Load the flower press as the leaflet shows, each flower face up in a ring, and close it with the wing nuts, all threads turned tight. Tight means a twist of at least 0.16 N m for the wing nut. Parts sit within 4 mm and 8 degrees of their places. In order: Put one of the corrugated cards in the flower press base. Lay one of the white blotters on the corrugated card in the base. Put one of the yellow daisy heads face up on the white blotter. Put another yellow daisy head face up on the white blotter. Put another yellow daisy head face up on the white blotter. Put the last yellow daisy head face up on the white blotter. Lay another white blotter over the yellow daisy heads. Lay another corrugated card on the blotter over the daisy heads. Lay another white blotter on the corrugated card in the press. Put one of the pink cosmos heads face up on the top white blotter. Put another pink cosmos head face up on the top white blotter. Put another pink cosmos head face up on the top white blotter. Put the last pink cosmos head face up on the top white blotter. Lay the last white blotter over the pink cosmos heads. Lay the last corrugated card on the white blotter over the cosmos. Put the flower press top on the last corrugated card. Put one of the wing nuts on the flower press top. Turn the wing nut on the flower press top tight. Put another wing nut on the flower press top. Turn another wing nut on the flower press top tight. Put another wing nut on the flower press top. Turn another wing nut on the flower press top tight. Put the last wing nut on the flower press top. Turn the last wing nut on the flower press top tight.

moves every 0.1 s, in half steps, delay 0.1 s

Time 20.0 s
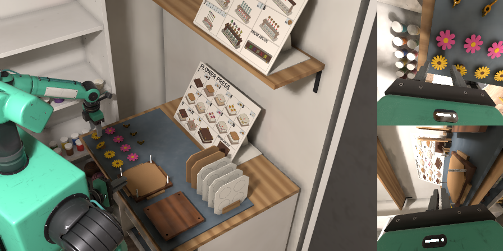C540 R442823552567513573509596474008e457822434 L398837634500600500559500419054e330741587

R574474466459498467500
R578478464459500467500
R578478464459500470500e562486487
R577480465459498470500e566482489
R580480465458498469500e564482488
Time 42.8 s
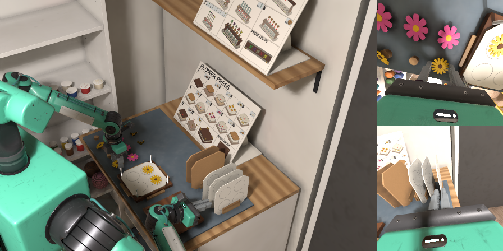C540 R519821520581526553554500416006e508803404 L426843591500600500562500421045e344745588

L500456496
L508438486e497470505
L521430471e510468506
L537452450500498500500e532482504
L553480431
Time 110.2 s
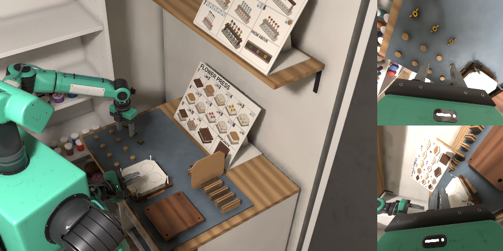C540 R456815548570521568531577444006e463822431 L433823617500600500584500446055e350737589

R569488479459498470500
R571490480459500470500e558482503
R575492485459498470500
R577502493459498470500
R583516508462500474500
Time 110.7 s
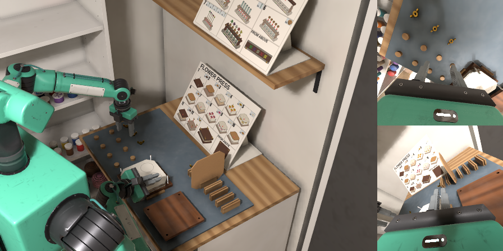C540 R475812544575525561549539422006e478818430 L433823617500600500584500446055e350737589

R584526522465500476500
R576532532472498480500
R562532533478498485500
R538522522486498492500
R518508508
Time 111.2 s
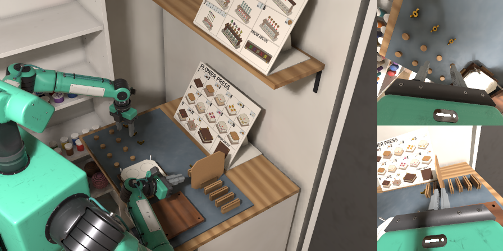C540 R496820550580526554555503416006e489812435 L433823617500600500584500446055e350737589

R506502501498500499500
hold
R499498497
hold
hold
R508500502502500501513
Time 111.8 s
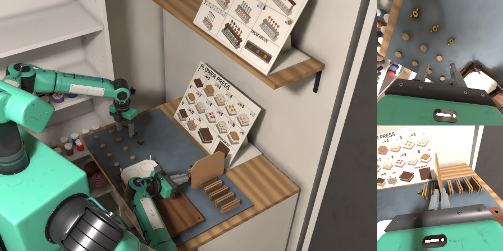C540 R498821552581526553555500416006e489811436 L433823617500600500584500446055e350737589

R516502509
R523504513
R524506514
R521504512
R514502508
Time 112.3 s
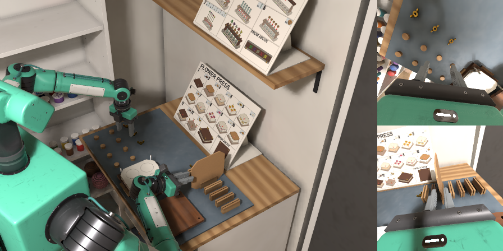C540 R503822555581526553555500416019e491810437 L433823617500600500584500446055e350737589

hold
hold
hold
R502500497500500500481
hold
hold
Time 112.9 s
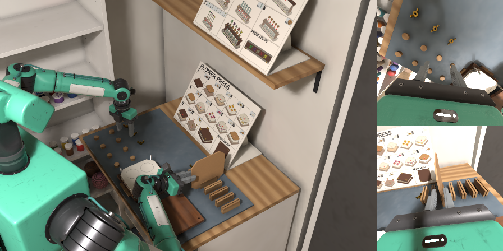C540 R504823556581526553555500416015e491810438 L433823617500600500584500446055e350737589

R499498497
R492488493
R479470484
R463452472
R445438462503500499500
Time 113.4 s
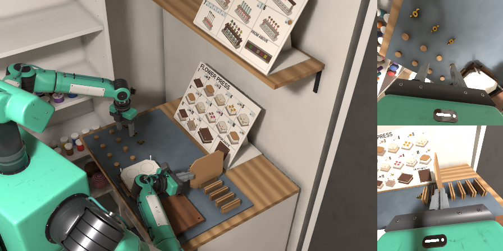C540 R503821555581526553555500416003e491810437 L433823617500600500584500446055e350737589

R433436455
R427442450503502502500
R422448447505502503500e477512496
R419454445507500504500e474514497
R417460448512500507500
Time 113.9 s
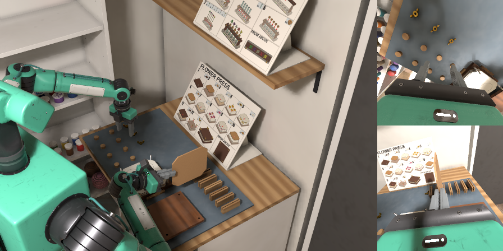C540 R484805543580526554555503416003e486813435 L433823617500600500584500446055e350737589

R414470456518502513500
R422484475527504517500
R437506497536502525500
R453522515542502531500
R463530525544502532500
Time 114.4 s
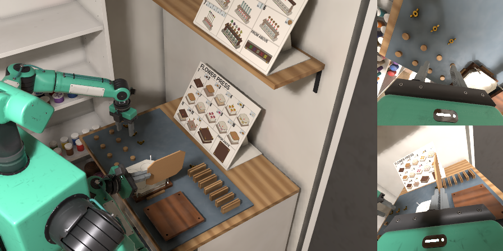C540 R464800535577526558552528419003e474818433 L433823617500600500584500446055e350737589

R470534529542502531500
R472534530543502529500
R472534530545500530500e479504497
R470534529544500532500e479504500
R473532528542500531500
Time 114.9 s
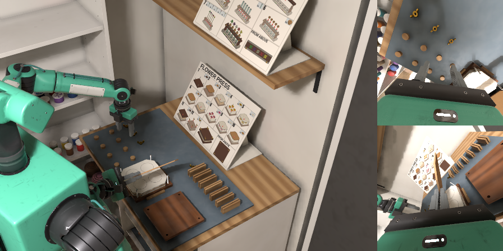C540 R455809543571521567535571439003e465821431 L433823617500600500584500446055e350737589

R473532528542502531500
R473534528544502532500
R470532529544500532500
R474530526541500530500
R477528524537502528500
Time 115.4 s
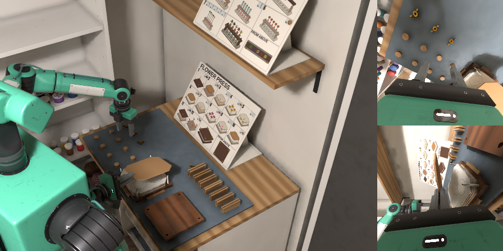C540 R447818552567513573510596474003e457822432 L433823617500600500584500446055e350737589

R483522518527500522500
R489510507515500513500
R496502500
R499500497502500501500
R501498498
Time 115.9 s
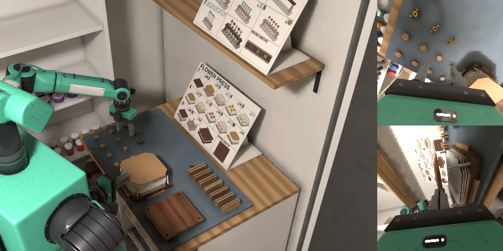C540 R443823557566508574494600495003e453822434 L433823617500600500584500446055e350737589

hold
hold
hold
R502510497
R502520497499502497500
R499526497
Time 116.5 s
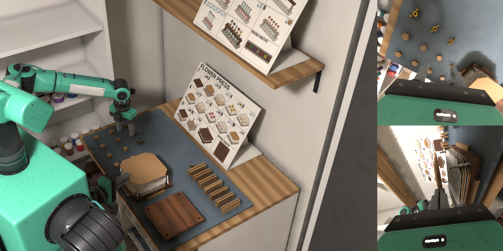C540 R443823557566508575494600496003e453822434 L433823617500600500584500446055e350737589

R499526497e505498507
R501522498e506498506
R501514498
R499506497
hold
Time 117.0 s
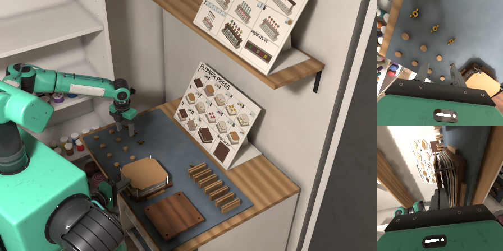C540 R443830557567507574495600495003e453822435 L433823617500600500584500446055e350737589

hold
hold
R502498497500500500510
R502498497500500500506
hold
R499498497
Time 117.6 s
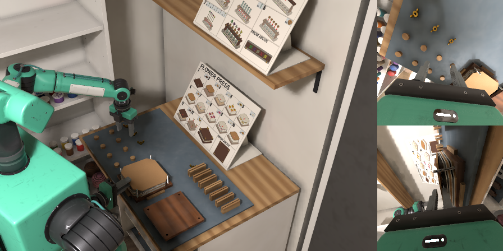C540 R443831557567507574495600495007e453822435 L433823617500600500584500446055e350737589

R491498492
R478498483
R471484479494498506500
R476458482483496513500
R492442486470496520500
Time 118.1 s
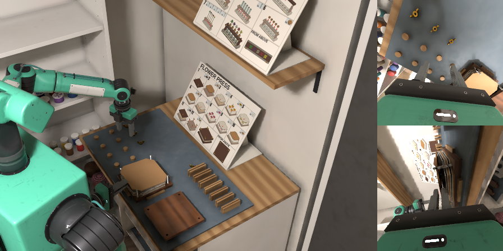C540 R439830554566510574493600493008e451823433 L433823617500600500584500446055e350737589

R512442486462496527500e485500503
R537454484460496530500
R559474476460496530500
R575490469458496529500
R582500464458494529500
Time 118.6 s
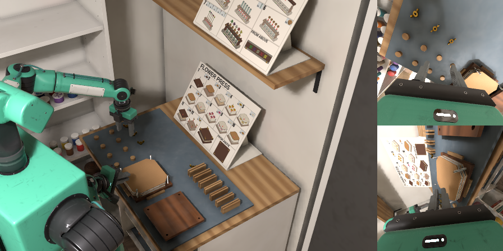C540 R443818551557545568473589463008e448823432 L433823617500600500584500446055e350737589

R585504463459494532500
R585504463457496531500
R586502461458496529500
R584500460458496529500
R570500466465496526500
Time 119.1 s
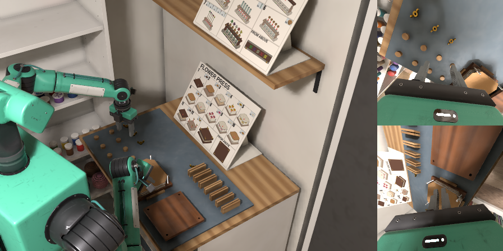C540 R468819541533585542454553429008e457821437 L433823617500600500584500446055e350737589

R545498477477498517500
R528498483485498510500
R521498487489498507500
R523498488491500508500
R522496489491500508500e525488512
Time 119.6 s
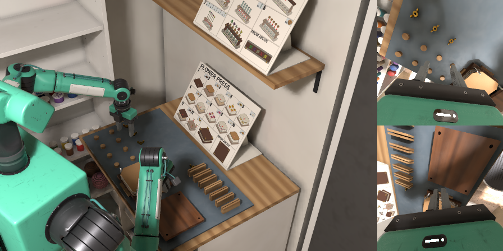C540 R480819535518595524450530419008e464818444 L433823617500600500584500446055e350737589

R519492499494496506500e609466502
R526496490489498507500e692434485
R550504468477500517500e678422486
R560502463471498523500e614432498
R542496475479498518500e563456503
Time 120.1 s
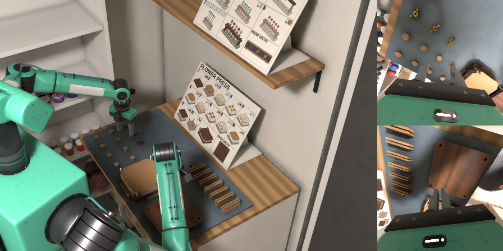C540 R488819532509599511449514415008e495806442 L433823617500600500584500446055e350737589

R519494488488498509500e532474504
R504496493e512488502
hold
hold
hold
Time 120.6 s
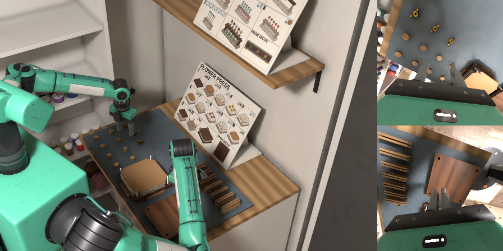C540 R494819529500600500450500413008e504800442 L433823617500600500584500446055e350737589

hold
hold
R499500497
hold
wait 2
B503499502
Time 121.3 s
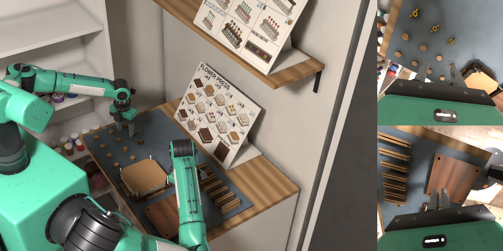C540 R494819529500600500450500413008e503800442 L433823617500600500584500446055e350737589

B513497509
B525495517
R504502505 B530493520
B527493518
B518496511
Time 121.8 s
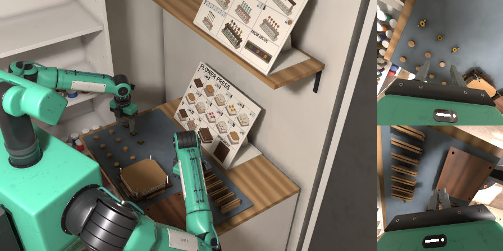C540 R498819541500600500454500411008e510800453 L433824626500600500587500451055e351737593

hold
hold
hold
hold
hold
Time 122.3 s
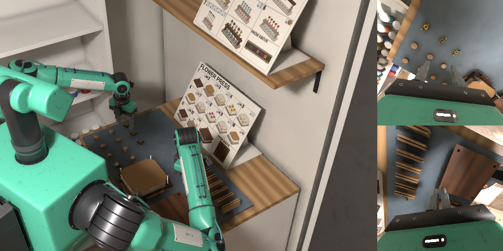C540 R498818543500600500456500410008e513800458 L432822627500600501588500452055e351737595

hold
hold
hold
hold
hold
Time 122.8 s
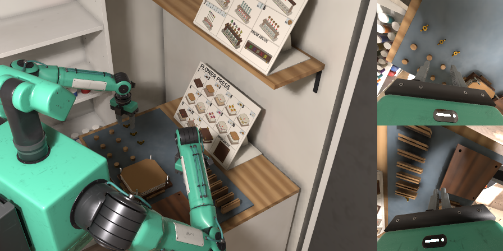C540 R499819544500600500455500410008e513800458 L433823628500600500587500452055e351737595

R500502479500506500533e508502486 L513500473500516500485
R500504456500514500500e516504463 L524500445500534500500
R501506429500522500500e525506440 L535498421500550500500
R501506413500528500500e541496424 L540498408500560500500
R502510407500530500500e554480416 L543500403502562501500
